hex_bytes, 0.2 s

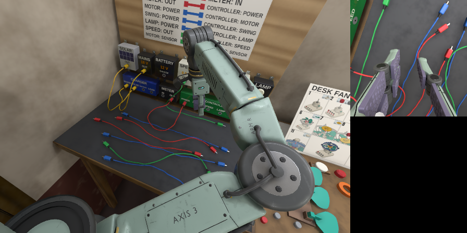R 126 374 460, 21 98 1, 4 1 -100, 26. Base. Camera 523, 5 68 73, 100 -8 0

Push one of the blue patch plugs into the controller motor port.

9D89A2943781805A22C8D800800800
